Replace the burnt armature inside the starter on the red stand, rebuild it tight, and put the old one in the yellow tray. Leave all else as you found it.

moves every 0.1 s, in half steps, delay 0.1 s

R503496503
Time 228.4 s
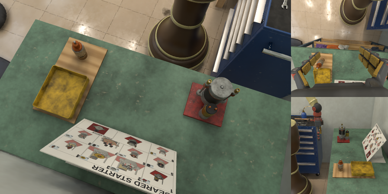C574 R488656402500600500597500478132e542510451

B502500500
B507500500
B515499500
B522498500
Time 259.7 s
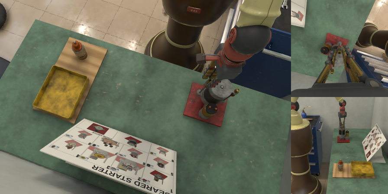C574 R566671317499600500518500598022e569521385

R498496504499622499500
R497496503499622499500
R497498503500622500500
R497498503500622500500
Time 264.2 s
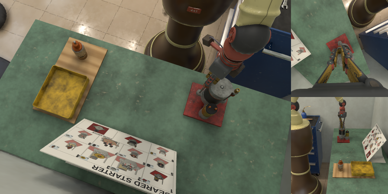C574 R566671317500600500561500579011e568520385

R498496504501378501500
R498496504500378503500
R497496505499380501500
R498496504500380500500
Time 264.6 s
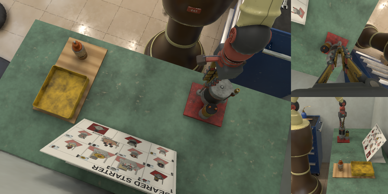C574 R566671317500600500469500595011e568520385

R498496504501380501500
R498498504501386501500
R498498504500426500500
hold
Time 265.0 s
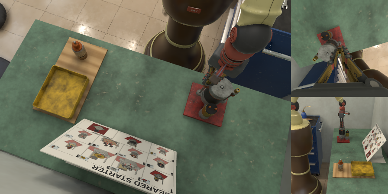C574 R566671317500600500409499542011e569520385

hold
hold
R498490504
R498484504
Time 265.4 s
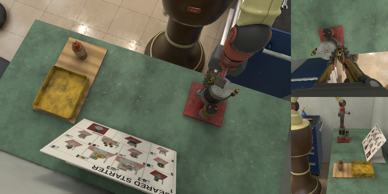C574 R566670317500600500408500538011e568520385

R498474504
R498470504
R498478504
R499490501
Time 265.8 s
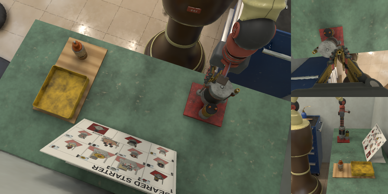C574 R566666317500600500408500538011e569518388

hold
hold
hold
hold
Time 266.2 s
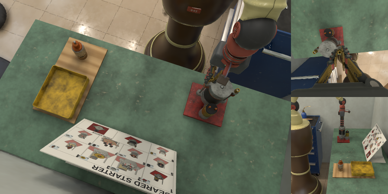C574 R566666317500600500408500538011e569518388

R472494501500504500500
R442492498500512500500
R412490495500518500500
R398492494500520500500
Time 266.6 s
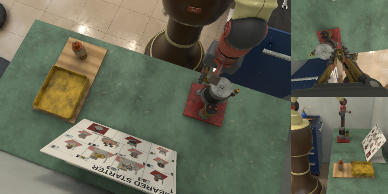C574 R556665316500600500411500545011e564518388

R398504494499522501500
R408522496499520501500
R434552498500514503500
R459580499500508503500
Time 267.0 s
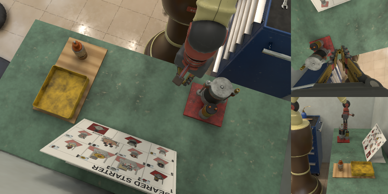C574 R537670315501600500417500556011e554523384

R483600502500504503500
R494604503
R501606504
R501606504
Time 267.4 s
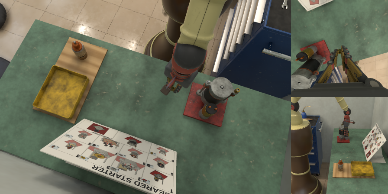C574 R535692315500600501418499558011e550536374

R503604503
R501600504
R501584501
R501562501
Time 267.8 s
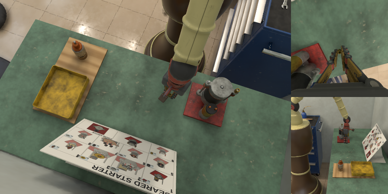C574 R535710315500600501418499558011e548548367

R503540503
R501524504
R500510503
hold
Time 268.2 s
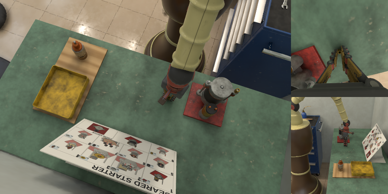C574 R535719315499600500418499558011e548556363

hold
R500498503500500500514
R500494503500500500513
hold
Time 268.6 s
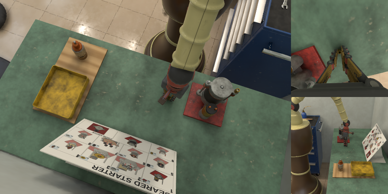C574 R535719315499600500418499558011e548556363

hold
hold
hold
hold
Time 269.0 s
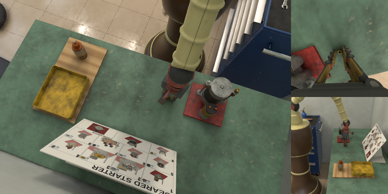C574 R535718315499600500418499558025e548556363

R499496501
hold
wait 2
R500468503
R500436503
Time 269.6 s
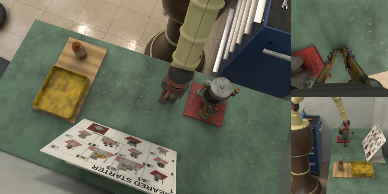C574 R535717315499600500418499558025e548554364

R500404500
R500394503500504500504
R500388503501524499500
R500394503501550499500
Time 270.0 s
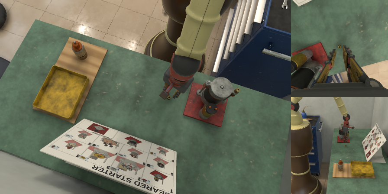C574 R535696315499600500422500563025e550539372

R499406501501578499500
R499420501501600499500
R500428503500610497497
R501430501499612499500
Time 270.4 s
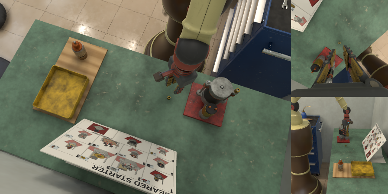C574 R535679315500600500476500597029e552528380

R504436502500612500500
R511444501501612499507
R518450500501612499500
R524456500501612499500
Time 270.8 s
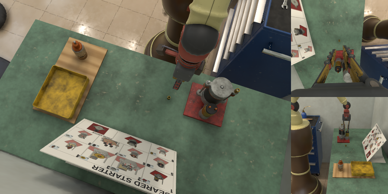C574 R538667315500600500553500584026e555521385

R531464499500612500500
R540472499499610499500
R547482498499610499500
R551488497499612499500
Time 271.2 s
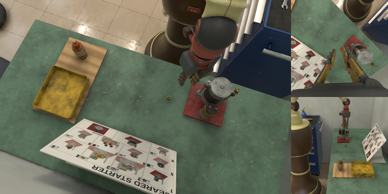C574 R546662314499600500598501521026e560518388

R558494496500612497500
R563500495500612497500
R564502496500612497500
R565504498499612499500
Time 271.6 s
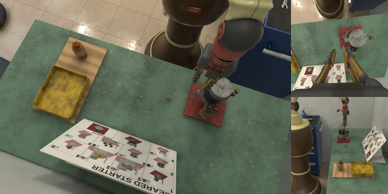C574 R558662312499600500583501444026e565518387

R567502497499612499500
R567502497499612499500
R565502495499612499500
R565504495499612499500
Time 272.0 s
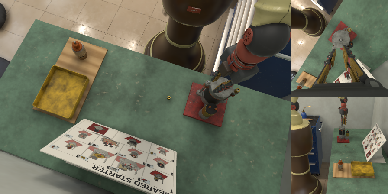C574 R573663311499600500518500402026e572519386

R565504495499612499500
R564502496499610499500
R561502496497602497500
R551500497497588497500
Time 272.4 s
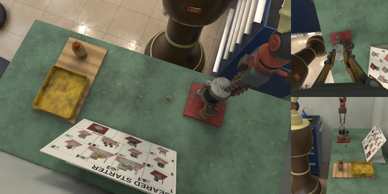C574 R586665309499600500444499417026e579520384

R530500500500554497500
hold
hold
R497496503499500499500
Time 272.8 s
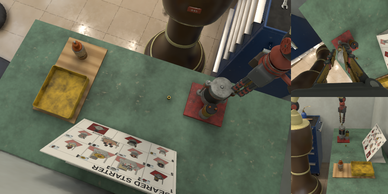C574 R590665309500600501426500433026e580521383

hold
hold
R500510503500498500500
R500524503
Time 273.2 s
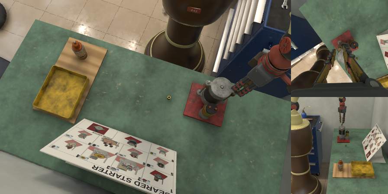C574 R590666309500600500426500433026e580521383

R498534504500496500500
R499530501
R497516503
hold
